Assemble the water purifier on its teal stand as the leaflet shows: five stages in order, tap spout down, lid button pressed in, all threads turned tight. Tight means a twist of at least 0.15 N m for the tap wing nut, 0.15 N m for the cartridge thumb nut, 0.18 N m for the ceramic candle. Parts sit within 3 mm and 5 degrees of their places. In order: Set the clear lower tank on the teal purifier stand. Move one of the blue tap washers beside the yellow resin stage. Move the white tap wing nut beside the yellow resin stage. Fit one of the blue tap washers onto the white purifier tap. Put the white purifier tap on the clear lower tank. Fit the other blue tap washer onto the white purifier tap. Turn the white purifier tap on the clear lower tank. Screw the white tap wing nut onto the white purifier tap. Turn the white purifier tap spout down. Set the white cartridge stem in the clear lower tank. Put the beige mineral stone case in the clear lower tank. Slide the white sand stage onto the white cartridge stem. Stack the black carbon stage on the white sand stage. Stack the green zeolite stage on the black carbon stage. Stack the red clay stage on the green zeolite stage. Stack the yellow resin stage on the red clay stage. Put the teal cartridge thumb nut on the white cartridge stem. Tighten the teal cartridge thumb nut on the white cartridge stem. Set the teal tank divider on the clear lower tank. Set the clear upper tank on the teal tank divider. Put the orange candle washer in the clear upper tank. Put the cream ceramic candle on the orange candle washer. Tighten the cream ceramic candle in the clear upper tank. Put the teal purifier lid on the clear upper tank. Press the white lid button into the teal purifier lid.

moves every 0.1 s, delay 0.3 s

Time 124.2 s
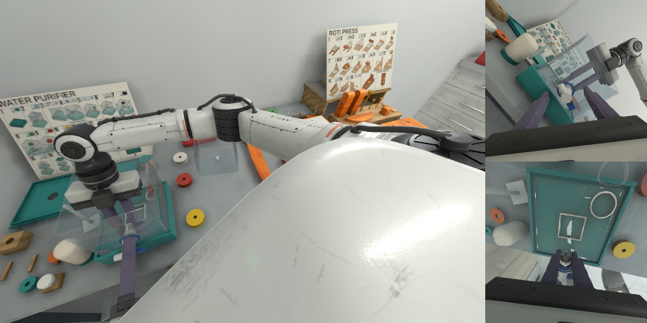C549 R420620294502596471593509536025e492554330 L424617284465499594533406511080e441600148 E451549

L500500500501500499465
hold
L500500500498500504500
L500500500496500509500
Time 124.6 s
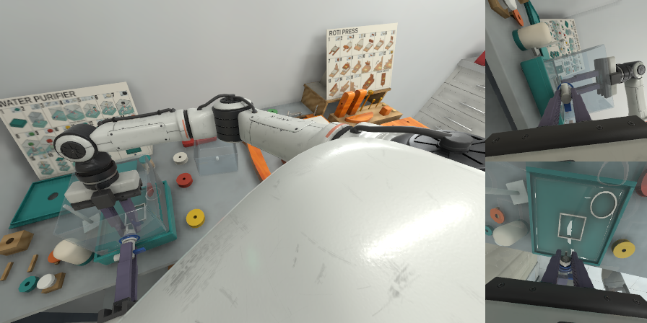C549 R420620294502596471593509536025e492554330 L424617284465499594511401503023e440600148 E451549

L500500500494500517500
L500500500490500526500
L500500500487500535500
L500500500484500542500
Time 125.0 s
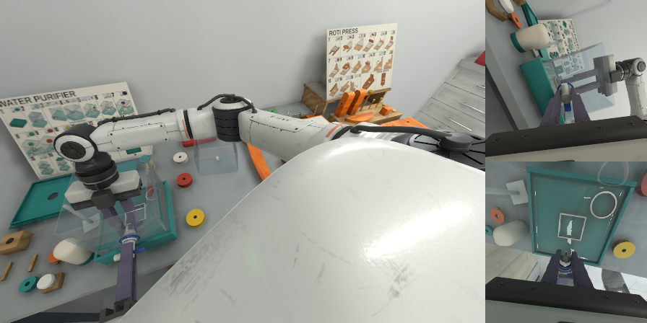C549 R420620294502596471593509536025e492554330 L424617284465499594518402506023e440600148 E451549

L500501500482500547500
L500501500481500549500
L500501500481500549500
L500500499481500549500
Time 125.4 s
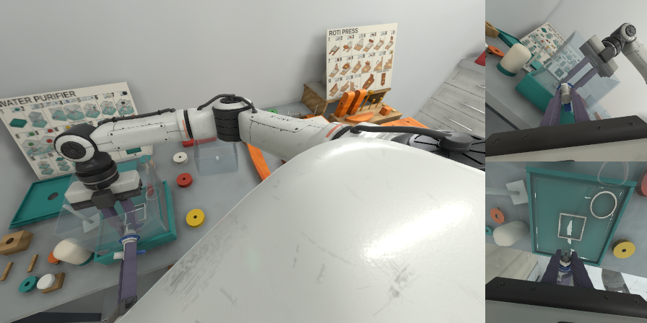C549 R420620294502596471593509536025e492554330 L424617284465499594556420520023e442600147 E451549

L499500499481500549500
L499500500481499549500
L499501500481499549500
L499500499481499549500e522503501
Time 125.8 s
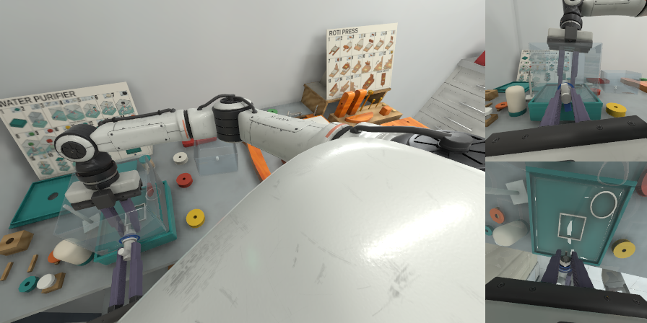C549 R420620293502596471593509536025e492554330 L424617284465500594593495535023e447601147 E451549

L499500499481499549500
R501500500 L499500499481499549500
L499500499483499545500
L499500500485499539500
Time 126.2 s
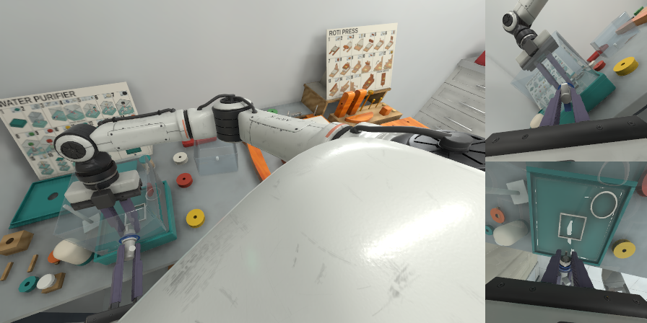C549 R420620293502596471593509536025e492554330 L424617284464501593568568526023e454602147 E451549

L499500500488499530500
L499499499492499520500
L499500499496499512500
L499500500498499505500
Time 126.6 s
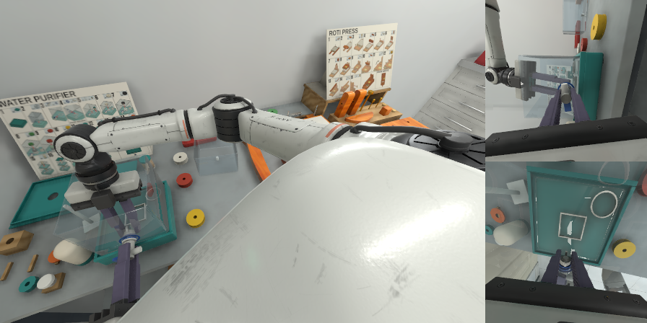C549 R420620293502596471593509536025e492554330 L424617284464500593509600503023e462603148 E451549

hold
hold
hold
L499500499501499499540
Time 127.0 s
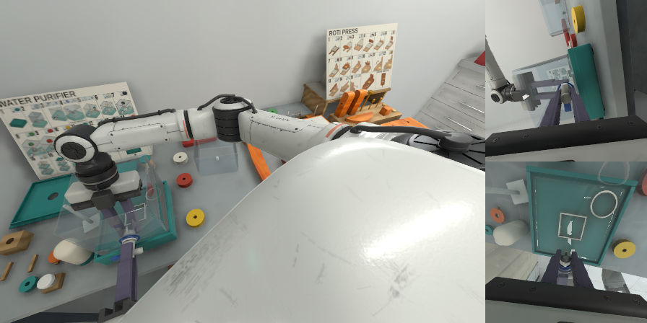C549 R420620293502596471593509536025e492554330 L424617284464500593488599495023e464603148 E451549

L499500499501499499540
L499500500500499500540
L499499500500499500540
L500499500500499499540
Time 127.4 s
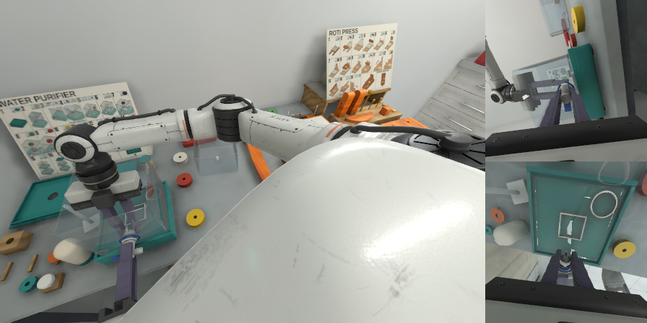C549 R420620293502596471593509536025e492554330 L424617284464501593488599495023e464603148 E451549

L500500500500499499536
hold
hold
hold
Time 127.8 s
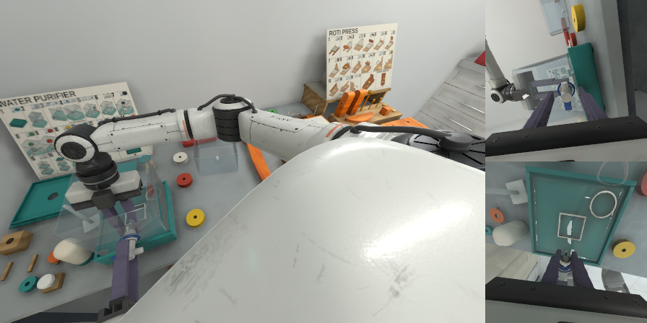C549 R420620294502596471593509536025e492554330 L424617284463501593488599494063e465603149 E451549

hold
L500500500502500496500
L500500500504500490500
L500500500508501480500
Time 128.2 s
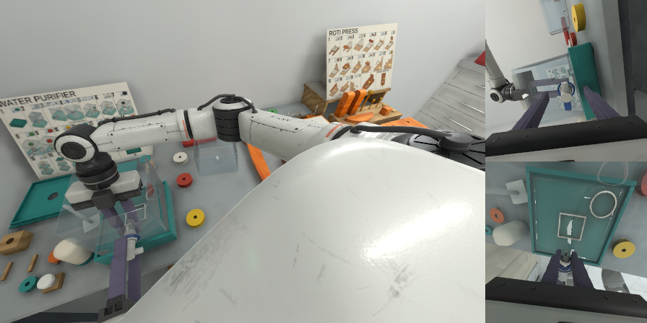C549 R420620294502596471593509536025e492554330 L424617284462501593488599494086e466603149 E451549

L501500500512501469500
L500501500516500459500
L500500500519500451500
L500500500520500447500
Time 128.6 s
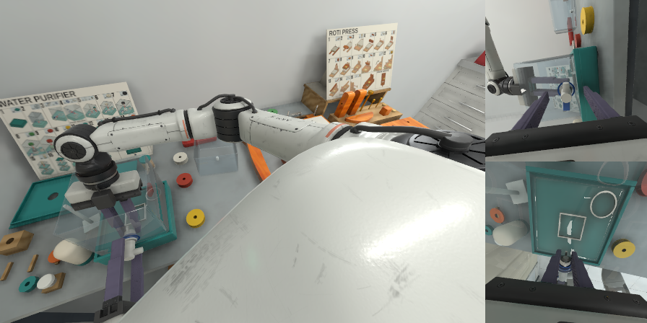C549 R420620293502596471593509536025e492554330 L424617284462501593499600499086e463603148 E451549

L501500500520500446500
L501501501521500446500
L500500501521500446500
L500500500521500446500
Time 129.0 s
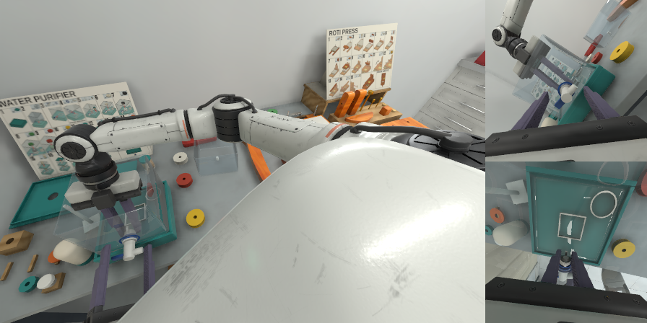C549 R420620293502596471593509536025e492554330 L424617284464501593568569526086e454602147 E451549

L501500500521500446500
L501500500521500446500
L501500500521500445500
L500499500520500449489
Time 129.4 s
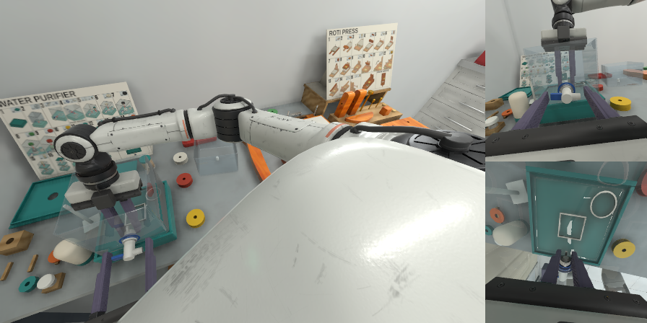C549 R420620293502596471593509536025e492554330 L424617284464501593593488535086e446601147 E451549

L500499500517500455500
L500500500514500464470
L500500500510500475500
L500500500505500485460
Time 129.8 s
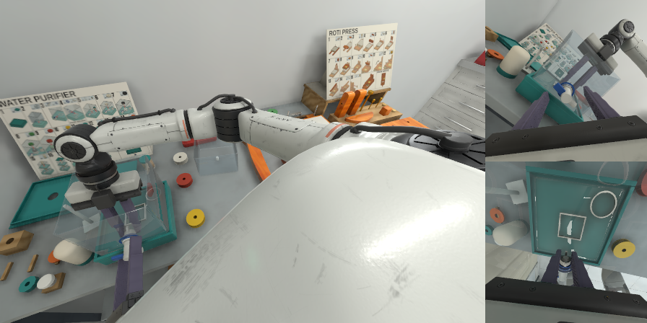C549 R420620293502596471593509536025e492554330 L424617284465500594559422522086e441600148 E451549

L500500500502500494460
L500500500501500499465
hold
L500500500498500504500
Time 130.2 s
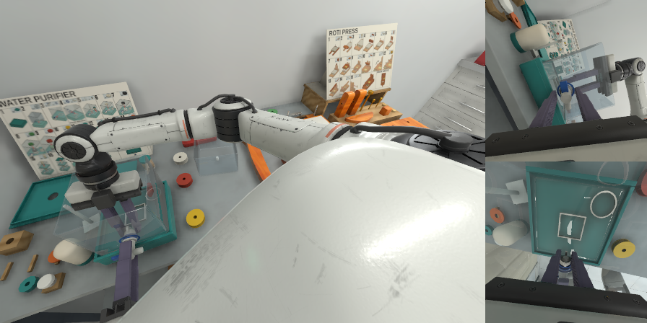C549 R420620293502596471593509536025e492554330 L424617284464499593516401505046e440600148 E451549

L500500500496500511500
L500500500492500520500
L500500500488500531500
L500500500484500541500
